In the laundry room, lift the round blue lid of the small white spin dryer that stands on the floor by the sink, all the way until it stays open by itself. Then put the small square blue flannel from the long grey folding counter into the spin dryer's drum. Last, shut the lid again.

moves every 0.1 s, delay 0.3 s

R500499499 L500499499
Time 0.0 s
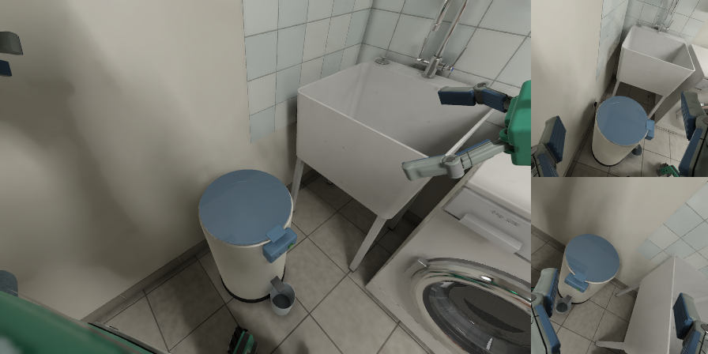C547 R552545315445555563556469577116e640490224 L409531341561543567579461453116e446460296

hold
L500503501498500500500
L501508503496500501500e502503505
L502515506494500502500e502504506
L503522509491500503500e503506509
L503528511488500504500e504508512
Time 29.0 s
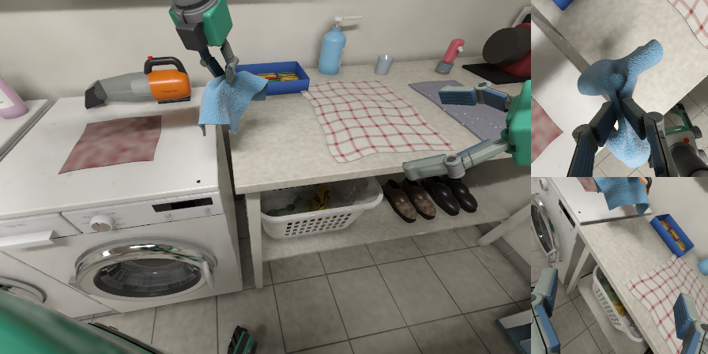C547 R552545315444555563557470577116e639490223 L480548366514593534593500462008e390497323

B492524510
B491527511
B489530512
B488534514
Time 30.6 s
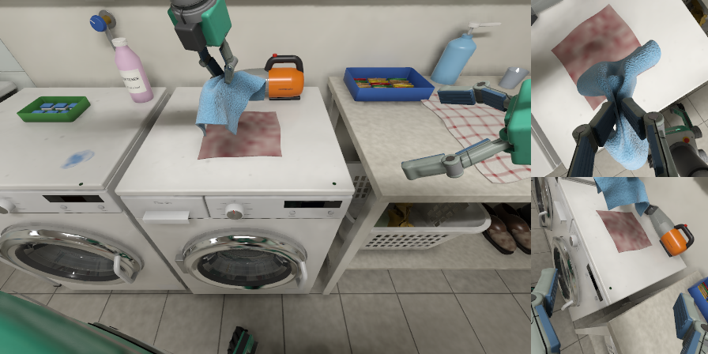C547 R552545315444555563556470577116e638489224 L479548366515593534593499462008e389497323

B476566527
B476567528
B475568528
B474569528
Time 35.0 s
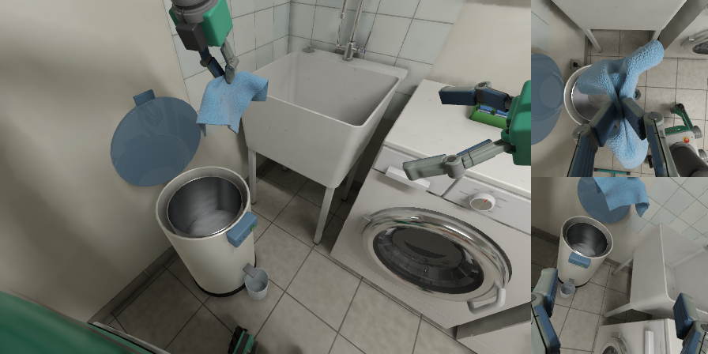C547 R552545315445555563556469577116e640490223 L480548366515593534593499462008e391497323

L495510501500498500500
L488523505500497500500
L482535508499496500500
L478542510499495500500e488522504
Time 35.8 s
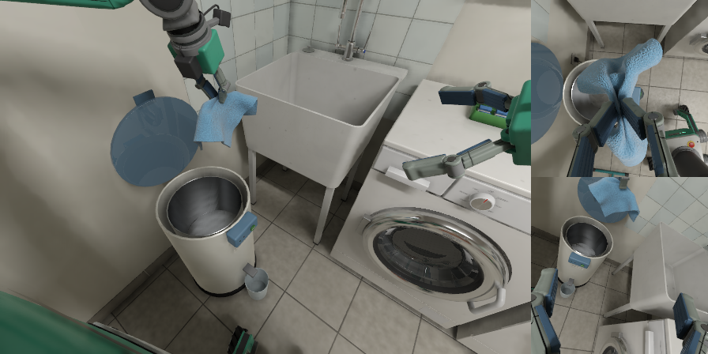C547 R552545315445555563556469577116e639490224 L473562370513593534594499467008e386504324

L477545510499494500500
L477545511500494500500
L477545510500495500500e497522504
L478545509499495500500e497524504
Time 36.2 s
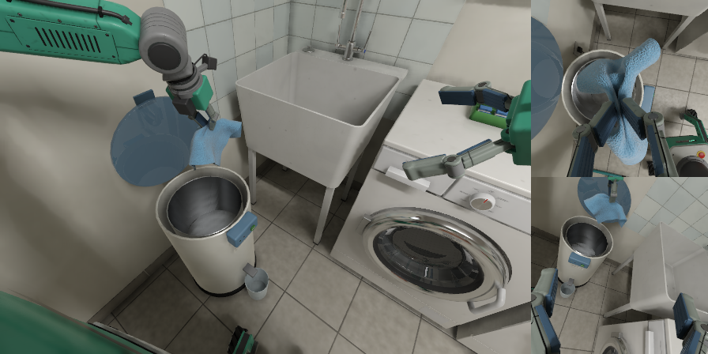C547 R552545315445555563556469577116e640489223 L463584375509594533597500475008e382513325

L479547509499495500500
L482547508499495500500
L485547506499496501500
L487548505499496501500e509523509
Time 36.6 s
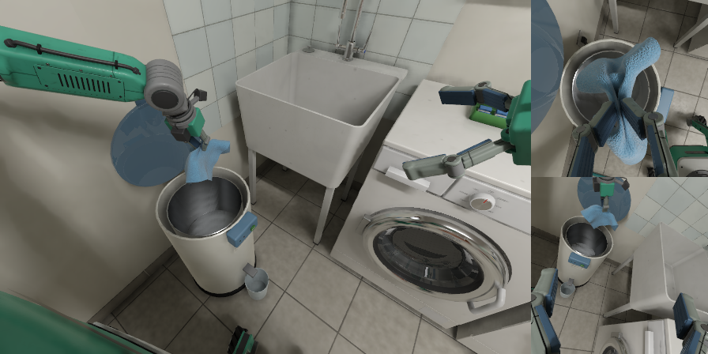C547 R552545315445555563556469577116e640489223 L453605380506595532598499483008e379523326

L490549504499497500500
L492549502499498500500
L495548500499498500500
L498548499498499500500e517527509
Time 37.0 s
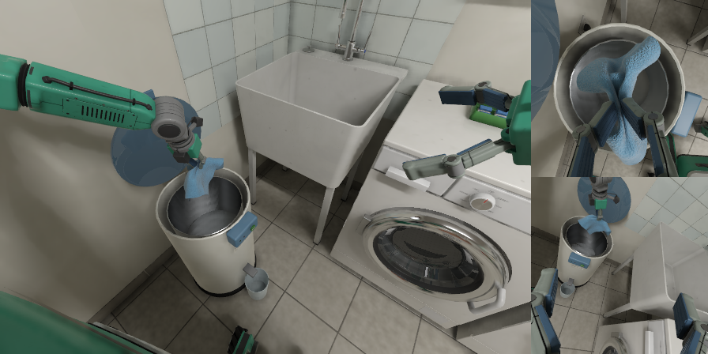C547 R552545315445555563556469577116e640489223 L445627383503595530599500488008e382531329

L499548498498499500500e518530508
L500548498498499500500e523530509
L501547498e523531507
L501548497499499500500e524534505
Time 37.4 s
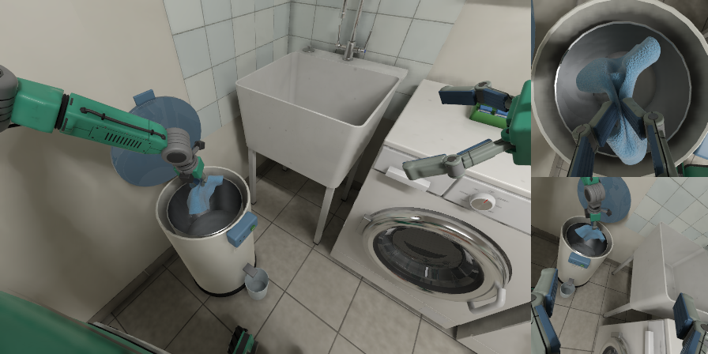C547 R552545315445555563556469577116e640489223 L443650384503596527600500490008e388542333

L500548497498499500500e525535503
L501548498498500500500e526538500
L501548498498500500500e526541496
L501548498e528543493
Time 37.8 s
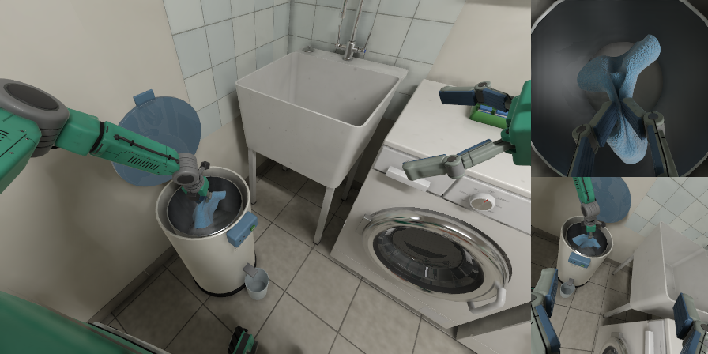C547 R552545315445555563556469577116e640489223 L442673384502597524600500491008e398555336

L500547498499499500500e528546488
L501545499499499500500e528549482
L501536499499500500500
L500526498
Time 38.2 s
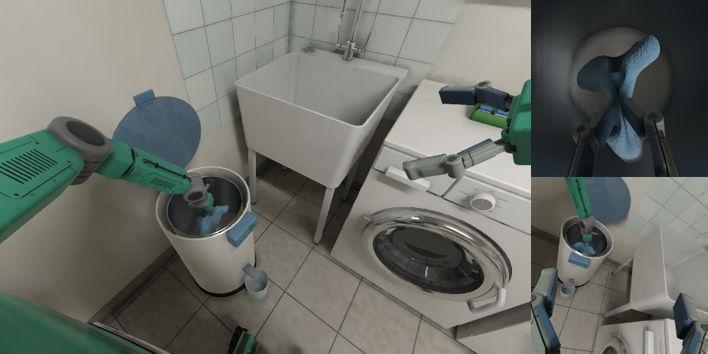C547 R552545315445555563556469577116e640489223 L442695383502598520600500491008e409573335

L500512499
L500502499500499500500
hold
hold
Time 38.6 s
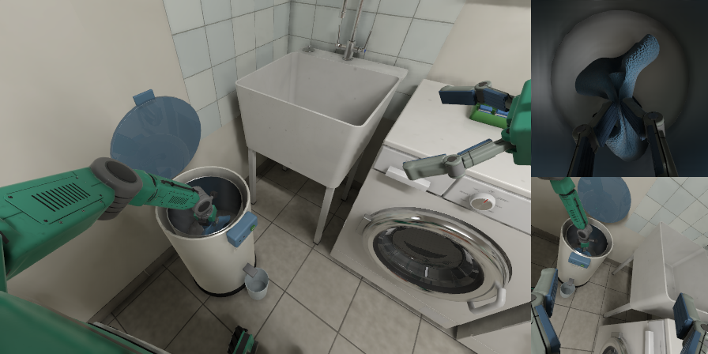C547 R552545315445555563556469577116e639489223 L442712383502598518600500490008e419591327

hold
hold
L500497499
L500496499
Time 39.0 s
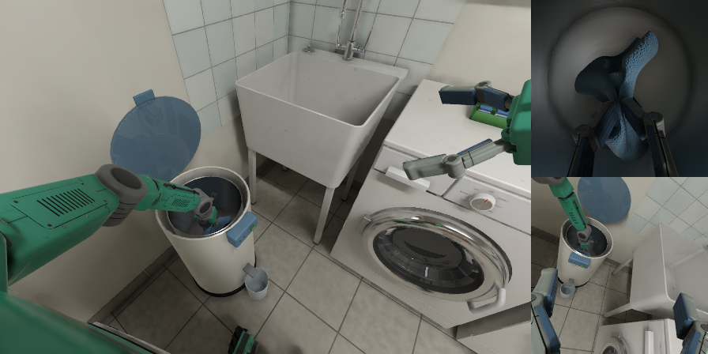C547 R552545315445555563556469577116e639489223 L442713383502598517600500491008e420592326

hold
hold
hold
L500497499500500500540
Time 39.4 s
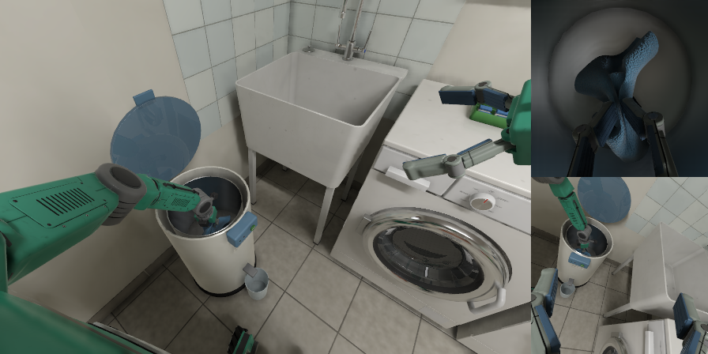C547 R552545315445555563556469577116e639489223 L442713383502598518600500491008e420592326

L500496499500500500540
L500495499500500500540
L500495498500500500540
L500494498500500500540
L500491499500499500540
L500481500501499500529
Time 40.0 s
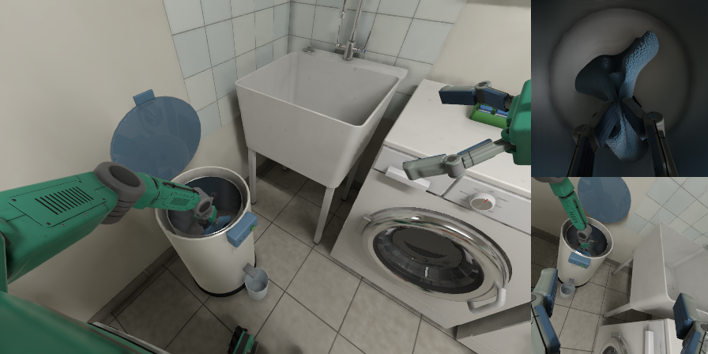C547 R552545315445555563556469577116e639489223 L442712383502598517600500490013e419591327

L500470499501498500500
L500457499501497500500e480460517
L500449499501497500500e475455514
L500445499501497500500e475455511
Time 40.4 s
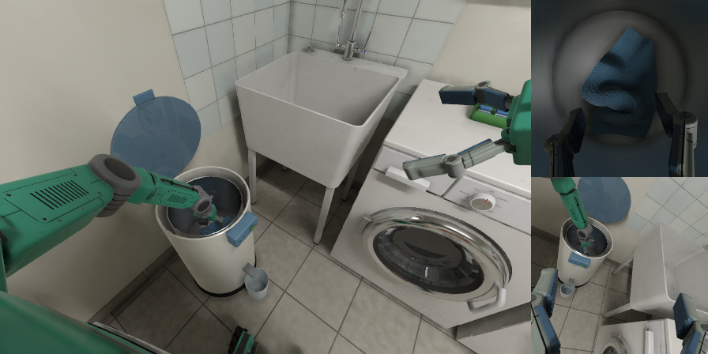C547 R552545315445555563556469577116e639489223 L442708383502598518600500491082e417586330

L500444498501496500500e476457507
L500443499501496500500e477460503
L500444499500496500500e477463499
L500444499500495500500e480466498
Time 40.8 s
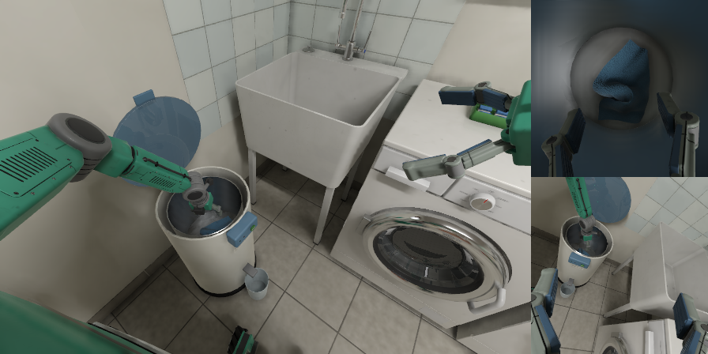C547 R552545315445555563556469577116e639489223 L442688383501598520600500495082e406566336

L500443500501495501500e481468496
L499443501501493501500
L499444502501491501500
L498444503502488501500e487472493
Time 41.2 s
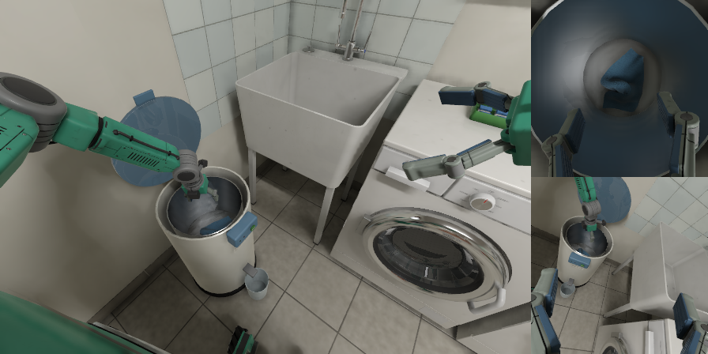C547 R552545315445555563556469577116e639489223 L442664383500598522600500502082e395549336

L497444503502486501500e487477492
L497444503501485501500e489478492
L497444503501485502500
L496443504502485502500
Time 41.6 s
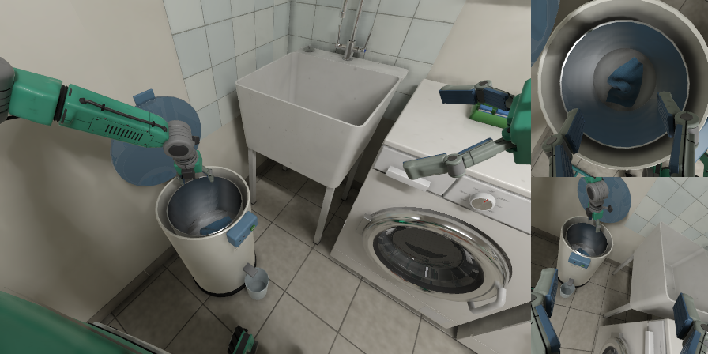C547 R552545315445555563556469577116e639489223 L441640384496597525599500516082e388535333

L497443504502485501500e497477494
L497444503502485501500e498482495
L497444503502485502500e501481496
L496443504502484502500e504480497
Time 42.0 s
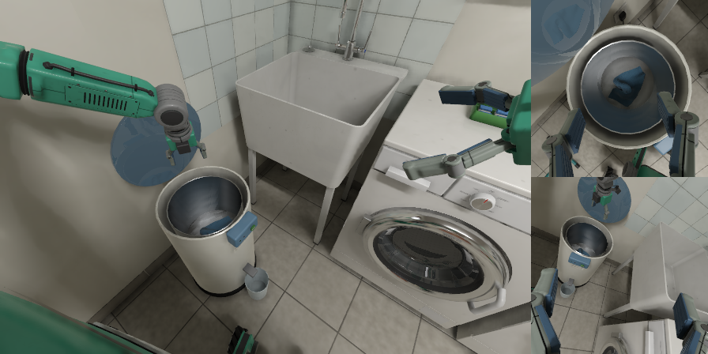C547 R552545315445555563556469577116e639489223 L440616386489596526593501537082e383525329

L495444505502484502500e505480497
L489448508501485501500
L482453514501486501500
L474463519500488501500
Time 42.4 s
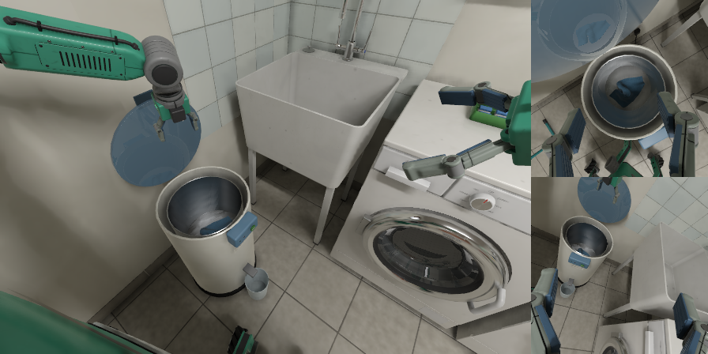C547 R552545315445555563556469577116e639489223 L438593388481595526582500558082e382517326

L469473523500490500500
L467485524500492500500e500503501
L468494523500494500500e501507503
L476507516e502508505
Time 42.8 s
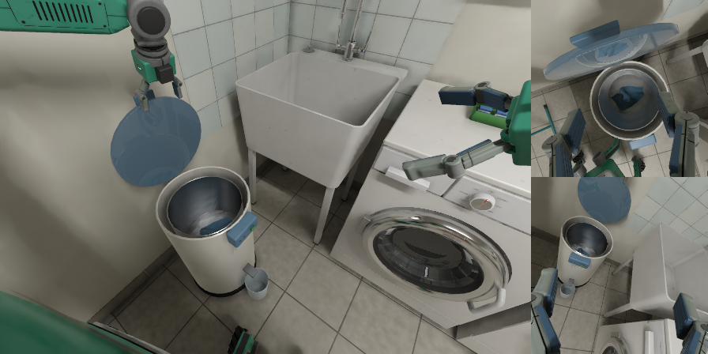C547 R552545315445555563556469577116e639489223 L430573394475594523568500574082e382510324

L485517510500498500500e502509505
L491519506e502509505
L494516503501500501500e502508504
L497508501
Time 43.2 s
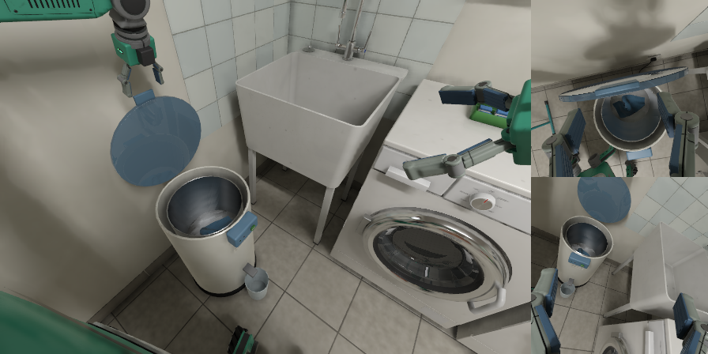C547 R553545315445555563556469577116e639489223 L417571404474595519561500579082e381511324

hold
hold
hold
hold
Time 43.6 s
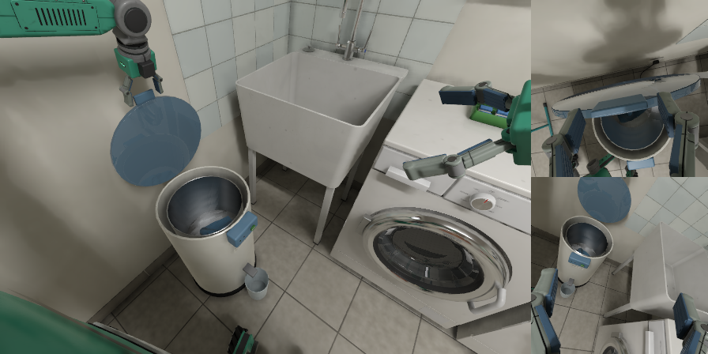C547 R553545315445555563556470577116e639489223 L414578406474594519560500580082e381514325

hold
L501498499500500500472
hold
hold
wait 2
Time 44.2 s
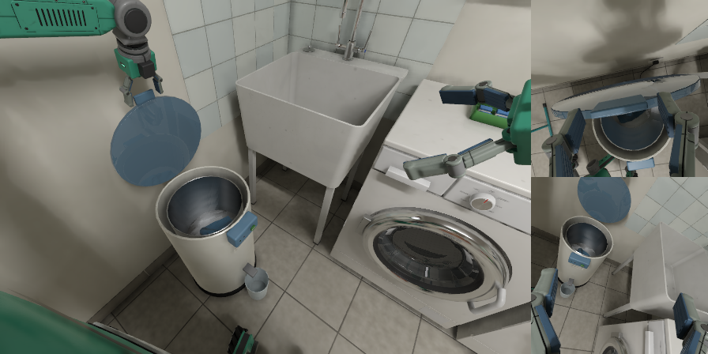C547 R553545315445555563556469577116e639489223 L414578406474594520560500580082e381514325

hold
L504498496
L510499491
L517501486
L524503481500500500500
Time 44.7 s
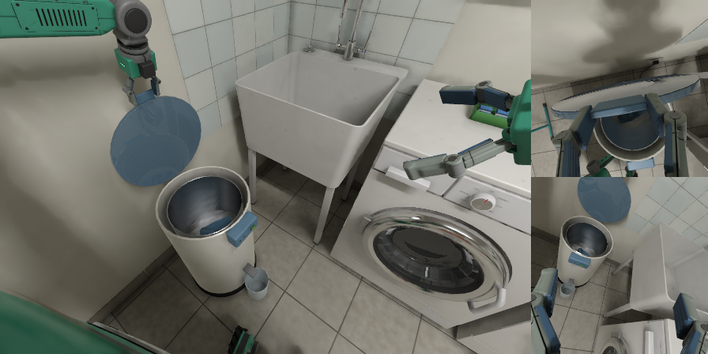C547 R553545315445555563556469577116e639489223 L414578406474594520560500580059e381514325

L531506476
L536509472e509500506
L538513471499500501500e512503509
L537516471
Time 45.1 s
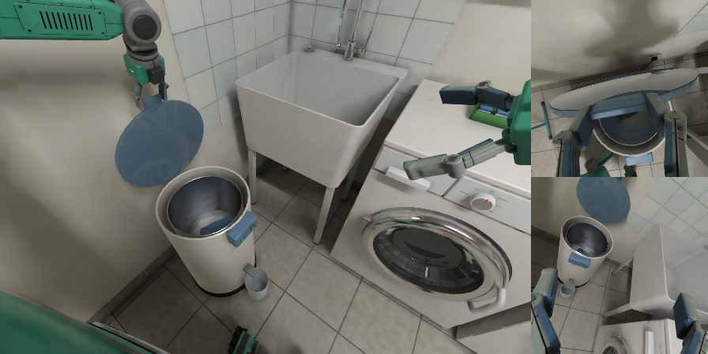C547 R553545315445555563556469577116e640489223 L422580400473594521560499580059e382513325

L536519472
L535522473498499501500
L534525474
L533527475498499502500e528508516
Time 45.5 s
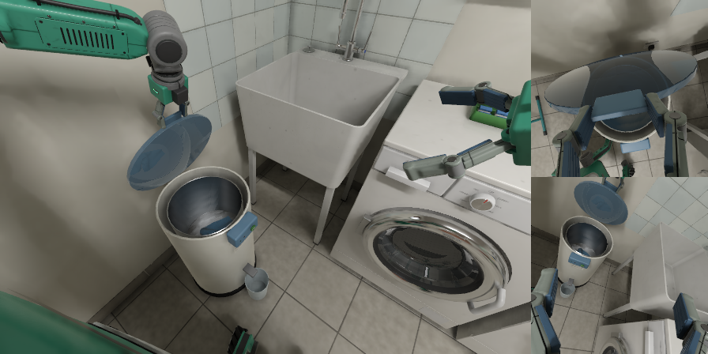C547 R553545315445555563556469577116e640489223 L438587388473594523561498580059e385513327

L531529476499500502505e528512516
L530531477e529513515
L528533478e530514514
L526536480498499501500e532517514
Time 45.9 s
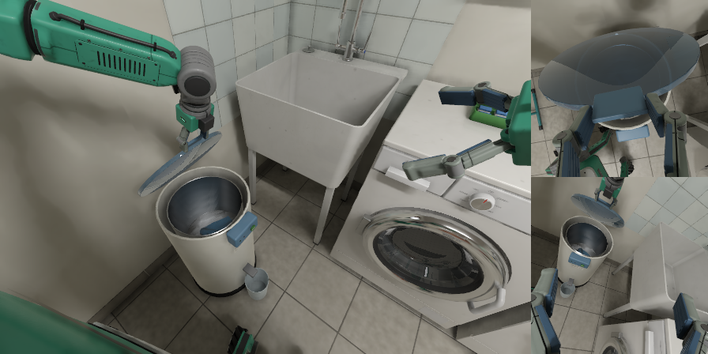C547 R552545315445555563556469577116e639489223 L453599377471593523560499580059e395514333

L524538481499499501500e533520513
L522538483e531522511
L520540484499499501500e532527510
Re502504502 L518542486e531529508
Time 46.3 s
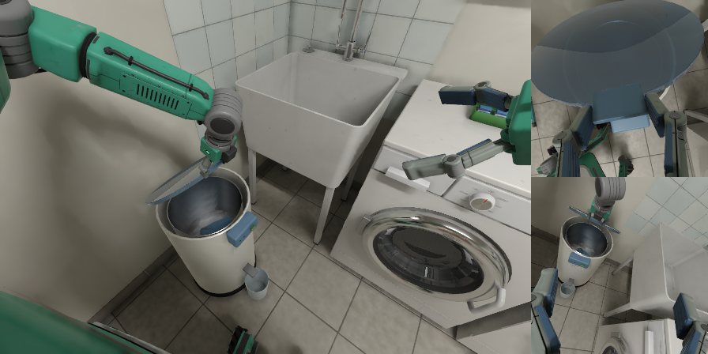C547 R552545315445555563556469577116e639489223 L465615368470592524561499580059e407520339

L516543487498499501500e530532506
L514544489e526533503
L512544491499500501500e524533501
L509544492e522535499
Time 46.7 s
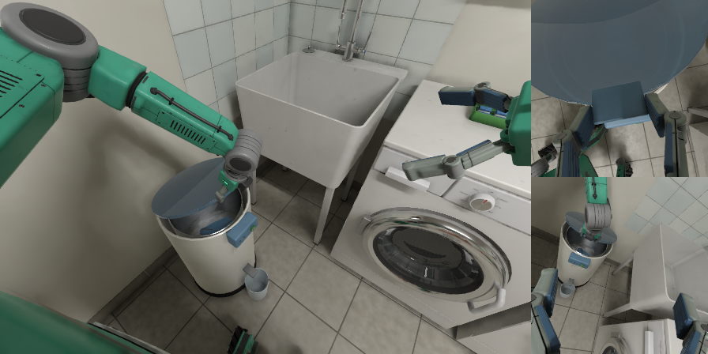C547 R552545315445555563556469577116e639489224 L473634362469592525560499580059e421530343

L507540494
L505534496498499500500
L503524497
L502516497
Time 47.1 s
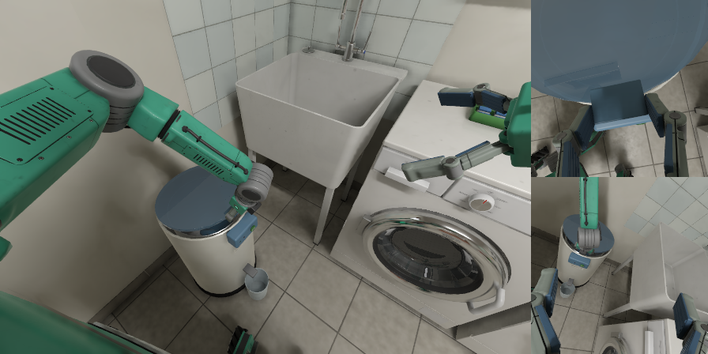C547 R552546315445555563556469577116e640490224 L477655358468591526561499579059e431546343

L502509498499499500500
hold
hold
hold
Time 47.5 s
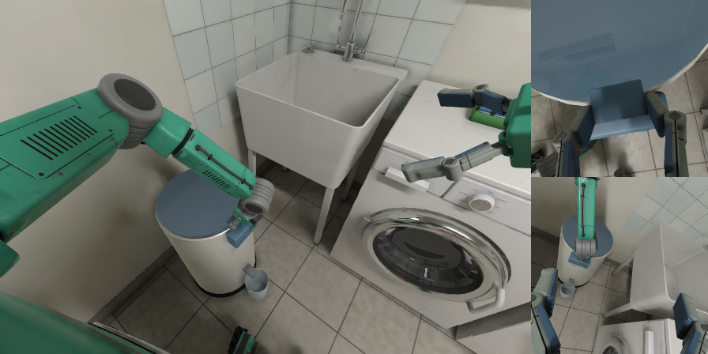C547 R552546315445555563556469577116e640490224 L478665358467591526560499580059e437554342

L502499498499500499523
hold
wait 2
L499498500
hold
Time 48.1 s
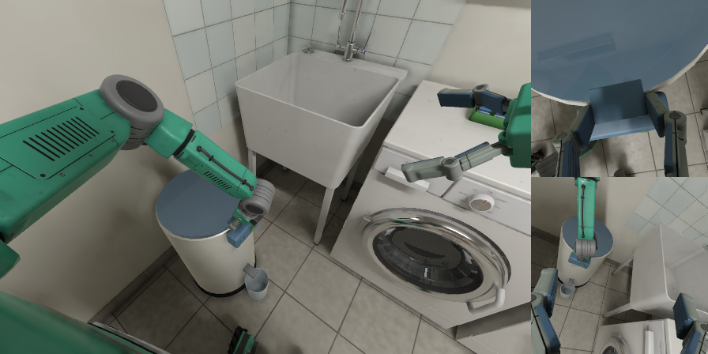C547 R552546315445555563556469577116e640490224 L478665358467591526560500580060e437555342

L499492499e497499501
L501482498e496493502
L503471496e496482503
L505462494500502500500e496475503
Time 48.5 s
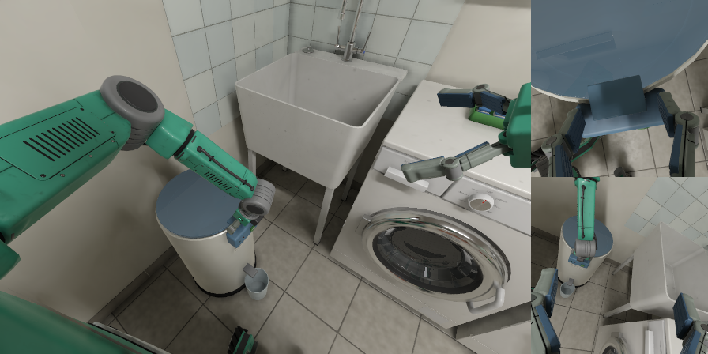C547 R552546315445555563556469577116e639490224 L478666357468591525560500580083e437555342

L505457492499505500500e493471503
L504455490499509500500e492469502
L503455487499512500500e490469500
L502453486499514500500e488468499
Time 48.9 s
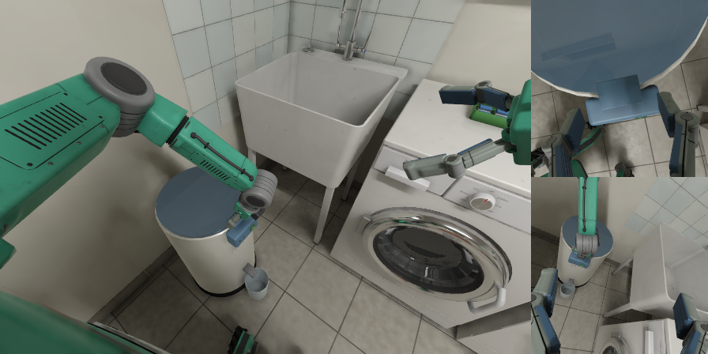C547 R552545315445555563556469577116e639489223 L480654356468591525562500579083e434547343

L502455485499516500500e488468497
L502454485499516500500e487469496
L502455485499515500500
L502457486499515499500
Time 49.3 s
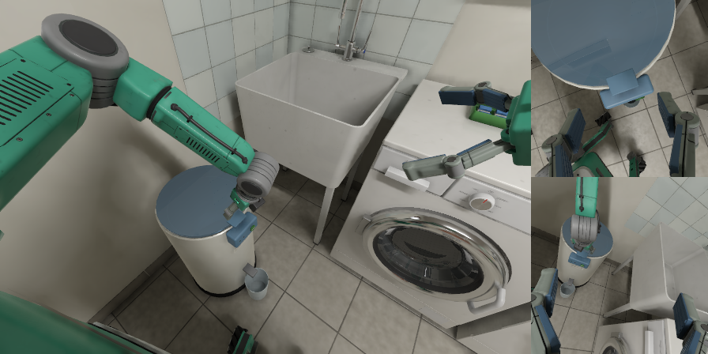C547 R552545315444555563556469577116e639489224 L481634350473592529574500567083e429532344

L501466488499512500500
L501474491499509500500e492486495
L501484495499505500500
hold
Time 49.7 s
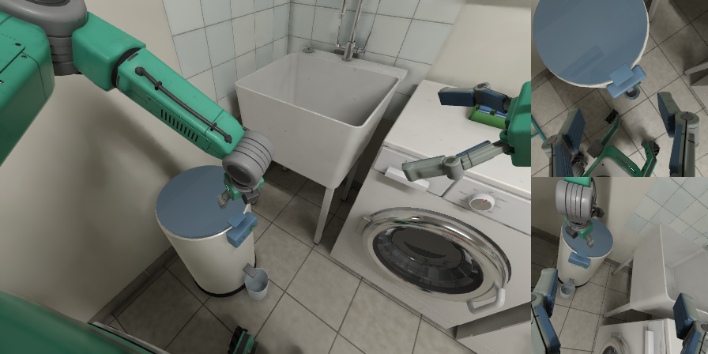C547 R552545315444555563556469577116e639489224 L483615344482592534588500547083e423518341

hold
L499499500
hold
hold
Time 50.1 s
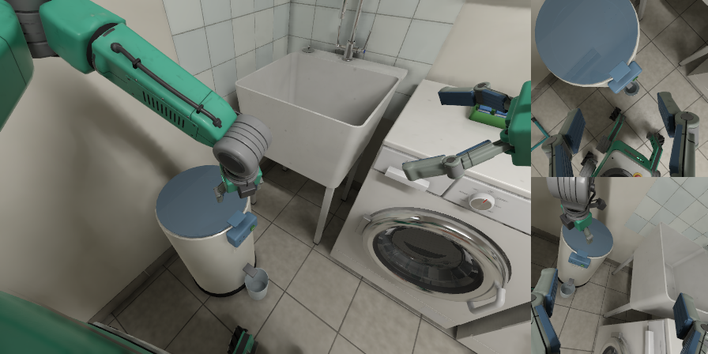C547 R552545315444555563556469577116e639489224 L483608342485593534592500539082e421513340

hold
L499500499
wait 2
L499499500
hold
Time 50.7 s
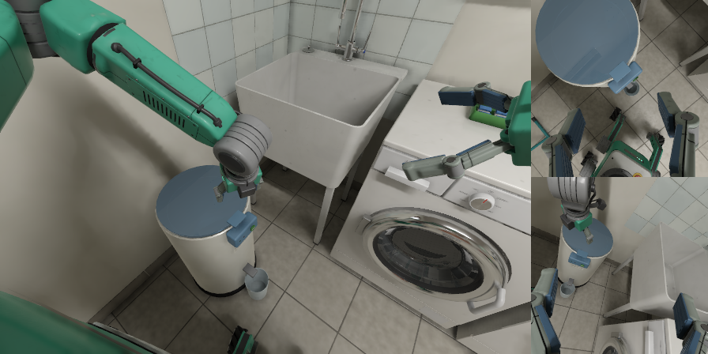C547 R552545315445555563556469577116e639489224 L483608342485593534592500540083e421513340

hold
hold
hold
hold
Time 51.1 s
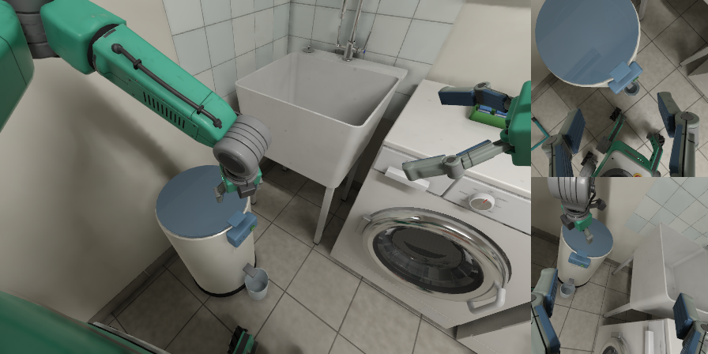C547 R552545315445555563556469577116e639489224 L483608342485593534592500540083e421513340

hold
hold
hold
hold
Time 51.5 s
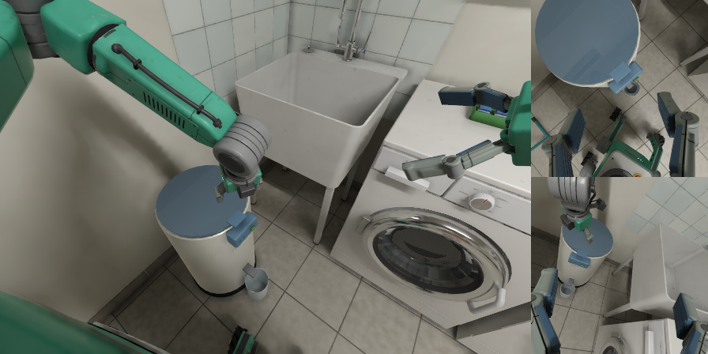C547 R552545315445555563556469577116e639489224 L483608342485593534592500540083e421513340

done
